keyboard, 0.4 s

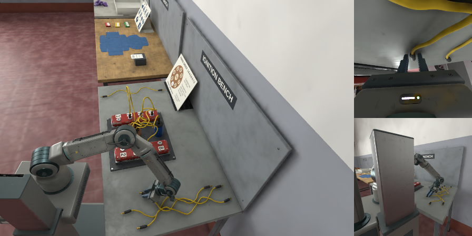R -79 1195 569, -65 75 16, -25 0 -97, 24. Base. Camera 1210, 6 71 71, 100 -9 0

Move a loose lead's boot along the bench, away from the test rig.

> a2 r8 x24
